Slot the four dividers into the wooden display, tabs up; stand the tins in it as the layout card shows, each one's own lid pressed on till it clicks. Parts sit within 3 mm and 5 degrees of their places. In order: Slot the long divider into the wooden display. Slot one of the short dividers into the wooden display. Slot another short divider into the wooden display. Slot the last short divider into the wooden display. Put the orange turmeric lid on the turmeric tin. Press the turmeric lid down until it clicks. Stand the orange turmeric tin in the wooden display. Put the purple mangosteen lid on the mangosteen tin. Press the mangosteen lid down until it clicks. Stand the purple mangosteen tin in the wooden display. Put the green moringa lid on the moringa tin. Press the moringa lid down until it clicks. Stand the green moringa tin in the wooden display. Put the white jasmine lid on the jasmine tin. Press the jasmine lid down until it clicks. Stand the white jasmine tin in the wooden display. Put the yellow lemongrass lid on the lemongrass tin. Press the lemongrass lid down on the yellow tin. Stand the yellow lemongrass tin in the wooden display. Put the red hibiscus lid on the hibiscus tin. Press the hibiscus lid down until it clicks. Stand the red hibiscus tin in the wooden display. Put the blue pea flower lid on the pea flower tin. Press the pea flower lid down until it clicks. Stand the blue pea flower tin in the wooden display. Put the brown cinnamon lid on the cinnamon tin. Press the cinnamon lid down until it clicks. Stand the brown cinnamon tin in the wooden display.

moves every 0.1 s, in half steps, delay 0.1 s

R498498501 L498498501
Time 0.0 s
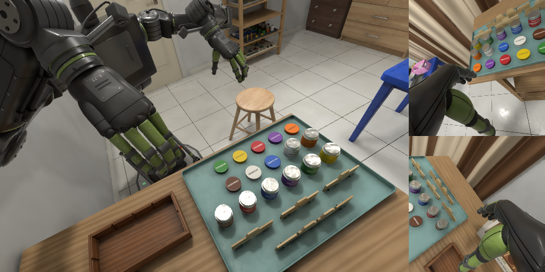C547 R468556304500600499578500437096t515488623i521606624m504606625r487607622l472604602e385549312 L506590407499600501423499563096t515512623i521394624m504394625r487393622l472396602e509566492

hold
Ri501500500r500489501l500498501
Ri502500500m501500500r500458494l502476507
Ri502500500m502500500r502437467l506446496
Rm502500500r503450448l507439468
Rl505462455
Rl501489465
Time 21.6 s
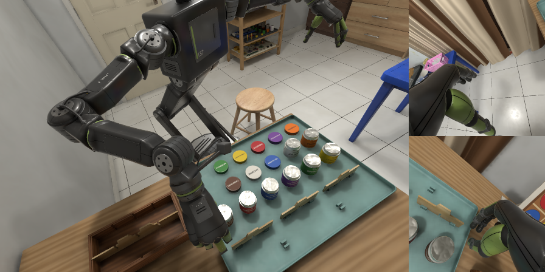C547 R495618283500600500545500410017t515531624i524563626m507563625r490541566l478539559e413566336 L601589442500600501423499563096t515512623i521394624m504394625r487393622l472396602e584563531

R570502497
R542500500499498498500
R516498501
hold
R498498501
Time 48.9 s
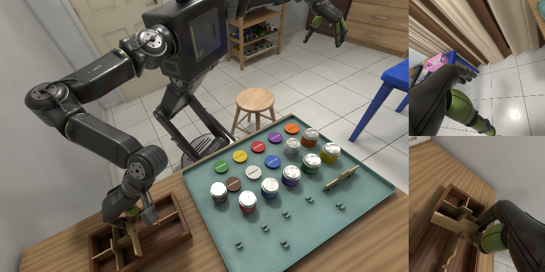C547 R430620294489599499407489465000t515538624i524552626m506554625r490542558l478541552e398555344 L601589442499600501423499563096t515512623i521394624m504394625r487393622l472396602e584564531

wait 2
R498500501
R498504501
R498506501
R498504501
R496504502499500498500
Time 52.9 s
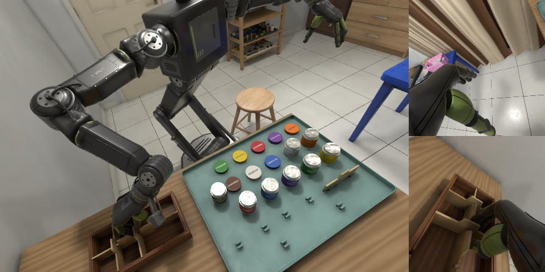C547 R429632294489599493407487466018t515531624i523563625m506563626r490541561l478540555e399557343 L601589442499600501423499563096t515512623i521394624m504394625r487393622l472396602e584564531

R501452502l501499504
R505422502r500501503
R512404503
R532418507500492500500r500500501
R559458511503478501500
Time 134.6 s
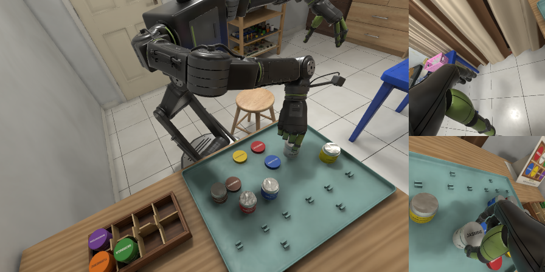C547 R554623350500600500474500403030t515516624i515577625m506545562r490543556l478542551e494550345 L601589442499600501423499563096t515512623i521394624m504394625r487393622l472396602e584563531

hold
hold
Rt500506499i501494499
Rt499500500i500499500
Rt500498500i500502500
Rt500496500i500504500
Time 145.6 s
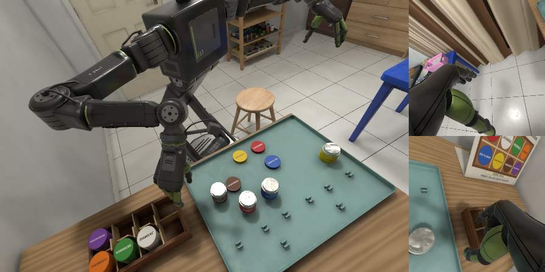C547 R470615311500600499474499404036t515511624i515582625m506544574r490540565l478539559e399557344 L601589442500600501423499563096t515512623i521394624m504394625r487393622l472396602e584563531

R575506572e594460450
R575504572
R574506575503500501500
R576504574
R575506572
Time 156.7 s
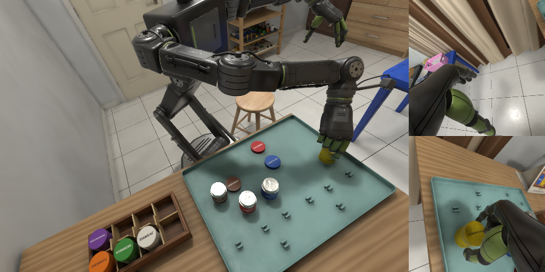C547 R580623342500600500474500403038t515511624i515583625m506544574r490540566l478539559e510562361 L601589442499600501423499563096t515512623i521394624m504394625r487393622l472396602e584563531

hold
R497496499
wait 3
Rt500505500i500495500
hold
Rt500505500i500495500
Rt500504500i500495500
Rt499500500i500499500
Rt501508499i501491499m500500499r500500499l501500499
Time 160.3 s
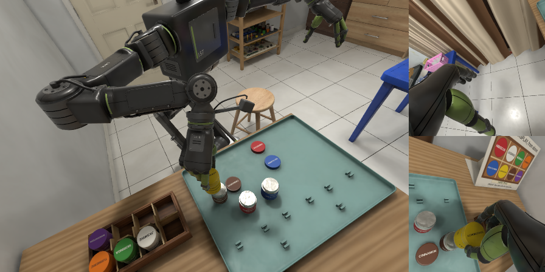C547 R481605312500600501474501403029t515517624i516576625m506545563r489543555l478542551e410552336 L601589442499600501423499563096t515512623i521394624m504394625r487393622l472396602e584563531

R392498470
R392498470
R390500471
R392500470498500501500e427540578
R392500470e436544580
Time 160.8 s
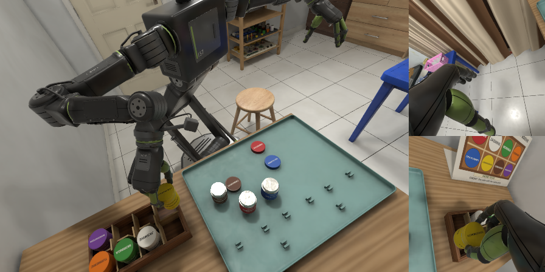C547 R452605303500600501474501403029t515517624i516576625m506545563r489543555l478542551e386562355 L601589442499600501423499563096t515512623i521394624m504394625r487393622l472396602e584563531

R405498473
R425498479
R454500487
R479498494
hold
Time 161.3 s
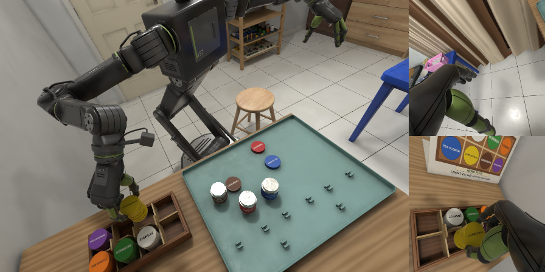C547 R434605298500600501474501403029t515517624i516576625m506545563r489543555l478542551e379567366 L601589442500600501423499563096t515512623i521394624m504394625r487393622l472396602e584563531

R503498501
hold
hold
hold
R504498503
R505498502
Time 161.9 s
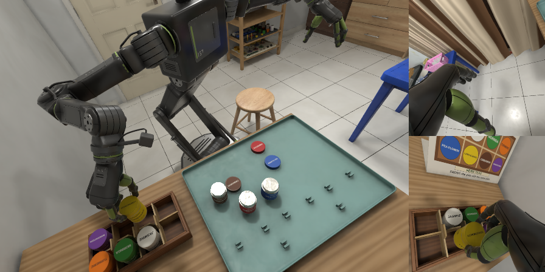C547 R435605298500600500474500403029t515517624i516576625m506545563r489543555l478542551e379567367 L601589442500600501423499563096t515512623i521394624m504394625r487393622l472396602e584563531

hold
hold
Rt503523495
R501500502t502520496i501480496
R500518500t502517497i501484497
R500538500499500498500t500514498i501486498
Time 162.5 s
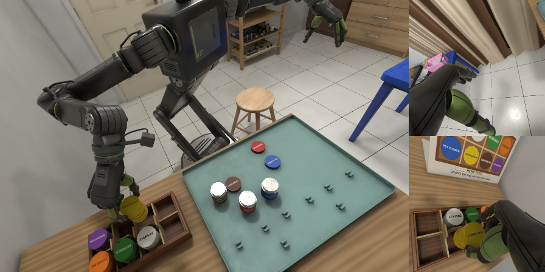C547 R435606298500600500474500403029t516517624i515576625m506545563r489543555l478542551e379567366 L601589442500600501423499563096t515512623i521394624m504394625r487393622l472396602e584563531

R500552500t500512498i502488498e498504505
R501558502t500511499i502489499e501506502
R500548500t500510499e502502499
R501534502i501490499
R501524502t500509499i501491499
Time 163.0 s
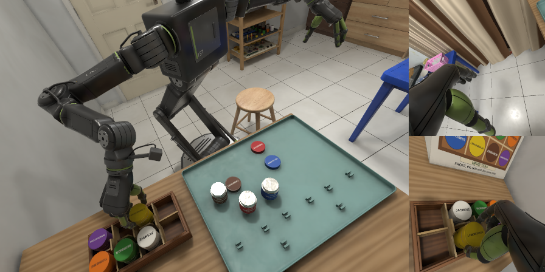C547 R435620298500600500474500403030t516516624i515577626m506545563r489543555l478542551e378567367 L601589442500600501423499563096t515512623i521394624m504394625r487393622l472396602e584563531

R501520502i500491499
R501512502r500500501
hold
Ri501492499m500500501l501500501
hold
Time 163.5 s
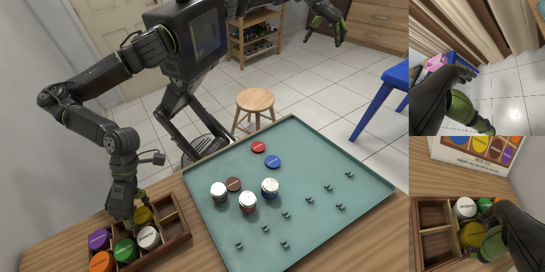C547 R435623298500600500474500403031t516515624i514578626m506545564r490543557l478542551e378567367 L601589442499600501423499563096t515512623i521394624m504394625r487393622l472396602e584563531

Rt500507499i501493499
Rt500502500i500497500l500500499
R500498500t500499500i500501500m500500499
Rt500497500i500503500
R500494500t500495500i500505500
R501470502e501506502
R506444504t500498500m500500501l500500501e499508503
R533446522m500499504r500500502l500500502
R565464542t500501500m500499507r500498505l500499503
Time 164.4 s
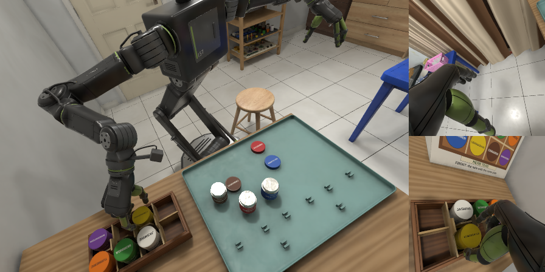C547 R435617298501600500474500403038t515511624i514582626m506545563r490543557l478542551e378568367 L601589442500600501423499563096t515512623i521394624m504394625r487393622l472396602e584563531

R586486554i501499500m500499507r500499504l501498505
R593500559m500500506r500498506l501499503e541476438
R594506561i500499500m500500504l501498503e555478431
R591504560m500500503l501499503
R591504558r500500502
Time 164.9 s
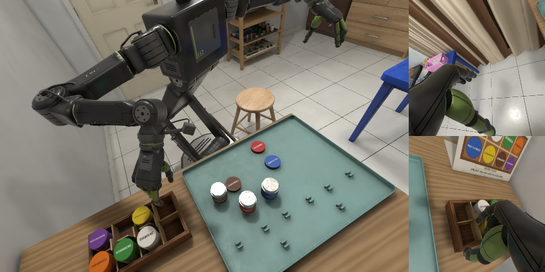C547 R457614312500600500474500403036t516512624i515582626m506544572r490541564l478540556e388563354 L601589442499600501423499563096t515512623i521394624m504394625r487393622l472396602e584563531

R590508561503500501500
R591506560l500500502
R591504560
R591504560r500499500l500500501
R591504560
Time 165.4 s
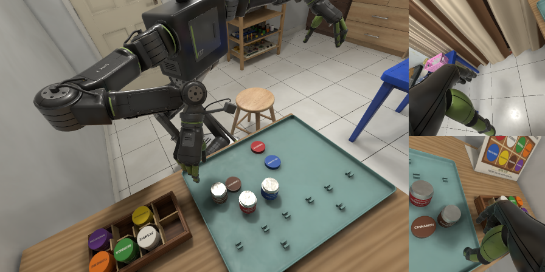C547 R484616330500600499474499403036t515512624i515582626m506543574r490541566l479539560e423549332 L601589442499600501423499563096t515512623i521394624m504394625r487393622l472396602e584563531

R591506560
R591506560
R591504558e634492502
R589504559e631480514
R589504559e628478527
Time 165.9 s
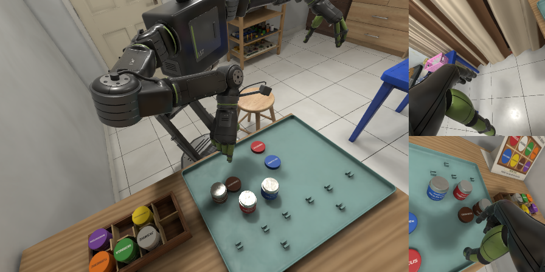C547 R509618346500600500474500403036t515512624i515582626m506543574r490540566l479539560e460546330 L601590442499600501423499563096t515512623i521394624m504394625r487393622l472396602e584563531

R586504558e620478537
R573504549502500499500e596480538
R553502536e569486533
R527500518e536498518
R507498505
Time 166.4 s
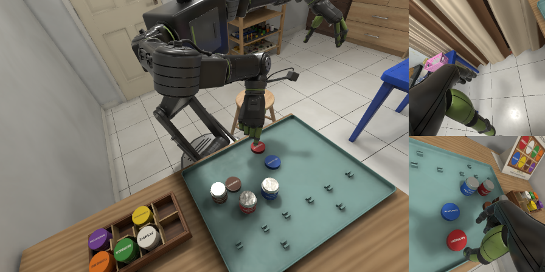C547 R528619359500600500474500404036t515512624i515582626m506543574r490540566l479539560e482542338 L601589442499600501423499563096t515512623i521394624m504394625r487393622l472396602e584563531

R497498499
R496498497500500500500
R497502499t499498500i500502500
R498520501
R497544499
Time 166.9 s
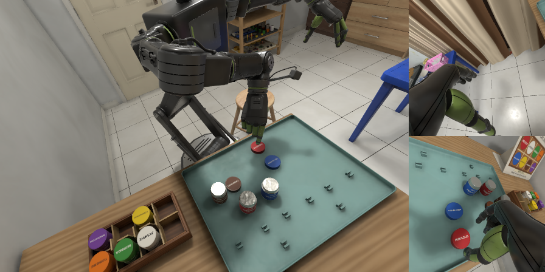C547 R528619359500600500474500403037t515511624i515583626m506543574r490540566l479539560e483543338 L601589442499600501423499563096t515512623i521394624m504394625r487393622l472396602e584563531

R497556499t500499500
R497558499
R498548501
R498534501
R497516499
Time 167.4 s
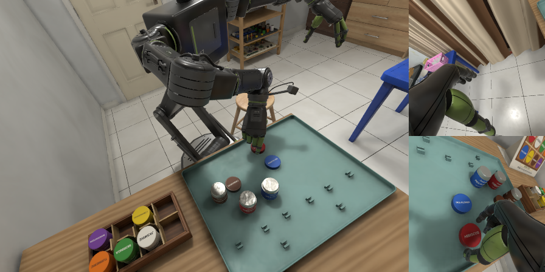C547 R529633359500600500474500403039t515510624i515583626m506543574r490540566l479539560e486551339 L601589442499600501423499563096t515512623i521394624m504394625r487393622l472396602e584563531

hold
hold
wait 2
R496498500
hold
R496498500
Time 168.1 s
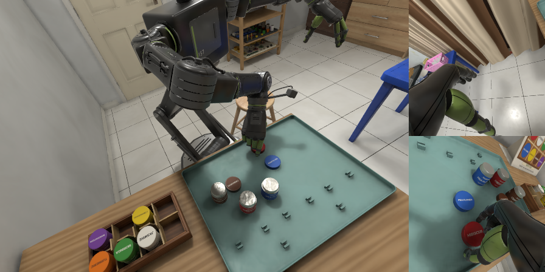C547 R528635359500600500474500403039t515510624i515583626m506543574r490540566l479539560e485552339 L601589442499600501423499563096t515512623i521394624m504394625r487393622l472396602e584563531

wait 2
R497498499t500505500i500496500
hold
Ri500496500
Rt500504500i500495500
Ri500495500
Rt500499500i500499500
Rt501504499i501496499l500500499
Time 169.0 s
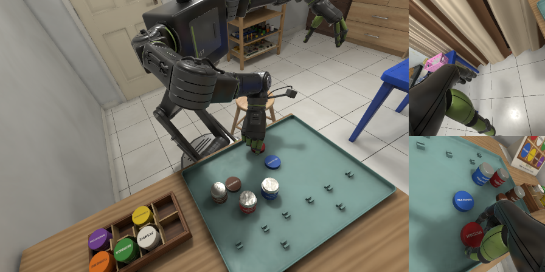C547 R528635359500600500474500403032t515514625i515578626m506543574r490540566l479539560e485552339 L601589442499600501423499563096t515512623i521394624m504394625r487393622l472396602e584563531

Rt501509499i501491499m500500497r500500498l501500498
R498494501t500512498i501489498r500500497l501500497
R497470499t500511499m500500497r500500497
R497440499t500513498i501488498m500500497r500500497l501501497
R495418489m500500497r500500497
R490412476m500500497r500500497l500500498
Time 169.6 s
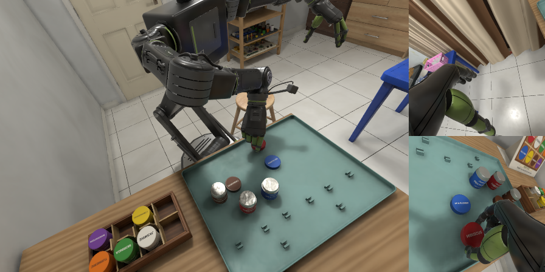C547 R528627359500600500474500403030t515516624i515576625m506544569r490540562l479539556e482545338 L601589442499600501423499563096t515512623i521394624m504394625r487393622l472396602e584563531

R478438446t501512499m500500497r500501497l500500498
R469478417
R463502400m500500497r500501497l500501498
R463506396e421498478
R463506396e426498485
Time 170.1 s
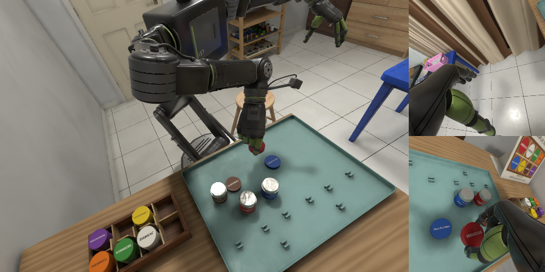C547 R522617339500600501474500404030t515516624i515576625m506544565r490541558l479540553e463541331 L601589442499600501423499563096t515512623i521394624m504394625r487393622l472396602e584563531

R464504398m500501498r500501499l500501499
R463504400
R464502402
R471502418r500501499l500501499
R478502437
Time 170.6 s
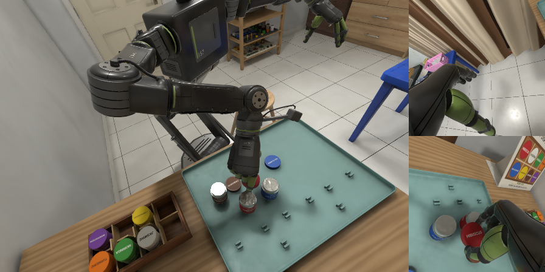C547 R512618312500600501474500404030t515516624i515576625m506545563r490542557l478541551e447543329 L601589442499600501423499563096t515512623i521394624m504394625r487393622l472396602e584563531

R487500469
R493498490
hold
hold
hold
hold
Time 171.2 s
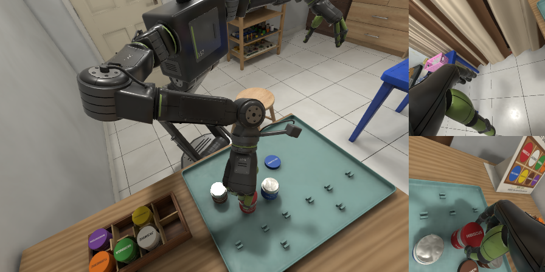C547 R510619306500600500474500404030t515516624i515576625m506545563r490542556l478542551e445543329 L601589442499600501423499563096t515512623i521394624m504394625r487393622l472396602e584563531

R501498502
R502498504
hold
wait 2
R498504501
R497508499
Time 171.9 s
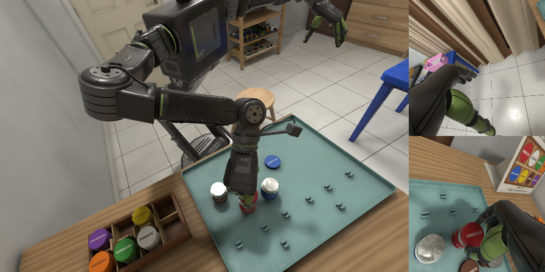C547 R511619306500600500474500404030t515516624i515576625m506545563r490542556l478542551e445543329 L601589442499600501423499563096t515512623i521394624m504394625r487393622l472396602e584563531

R496510497
R495508498
R496510500e495512498
R496510502e496520497
hold
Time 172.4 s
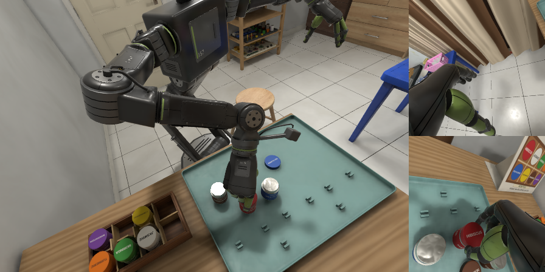C547 R510622306500600500474500404030t515516624i515576625m506545563r490542556l478542551e445546329 L601589442499600501423499563096t515512623i521394624m504394625r487393622l472396602e584563531

hold
hold
hold
Rt500506499i501494499
Rt500499500i500499500
Rt500498500i500502500
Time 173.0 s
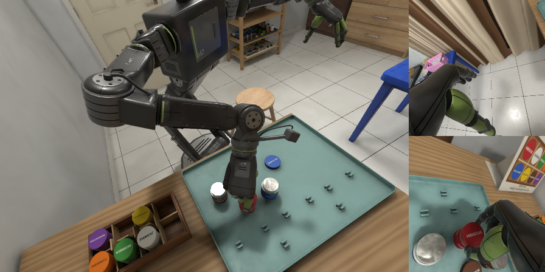C547 R510623306500600500474500404030t515515624i515577625m506545563r490542556l478542551e445547329 L601589442499600501423499563096t515512623i521394624m504394625r487393622l472396602e584563531

Rt500496500i500504500
Rt500496500i500505500
Rt500497500m500500501r500500501l500500501
Rt500499500m500499506r500500503l500498504
Rm500498507r500499503l501497504
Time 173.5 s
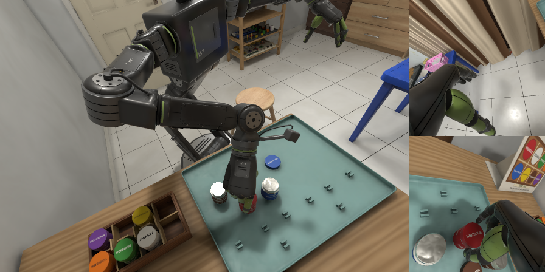C547 R510622306500600500474500404038t515510624i515582625m506544563r490542556l478542551e445547329 L601589442499600501423499563096t515512623i521394624m504394625r487393622l472396602e584563531

R499496503m500499507r500498506l501499503
R500490504m500500506r500499504l501498503
R501482506l501498503
R503476510r500500502l501499503
R504480522
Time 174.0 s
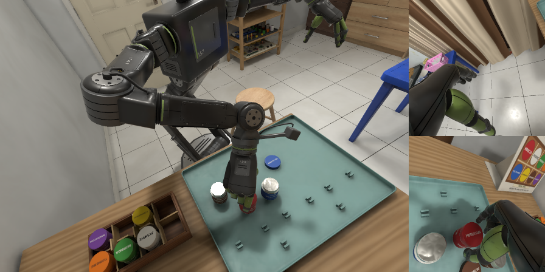C547 R510621306500600500474500404038t515510624i515582625m506543573r490541562l479538557e445546329 L601589442499600501423499563096t515512623i521394624m504394625r487393622l472396602e584563531

R509490542r500500502
R511500546m500500501r500500502l500500501
R508508530
R502516513l500501501
R497524504
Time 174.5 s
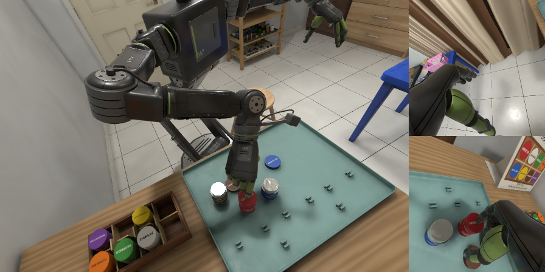C547 R513619315500600500474500404038t515510624i515582625m506543574r491540565l479538559e448545329 L601589442499600501423499563096t515512623i521394624m504394625r487393622l472396602e584563531

R496524502
R496522502i501500501
R496512500
R496494500
R490486485
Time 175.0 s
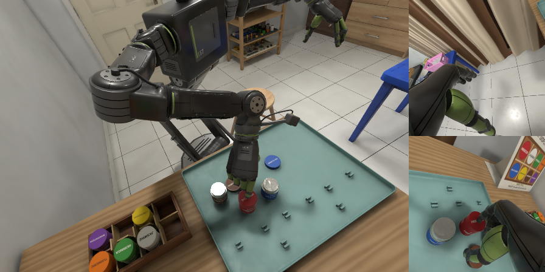C547 R513620315500600498474498404038t515510624i515584625m506543575r490541565l479539559e449546329 L601589443499600501423499563096t515512623i521394624m504394625r487393622l472396602e584563531

R484486459504500498500
R484492452
R489502468
R495514485
R497524495
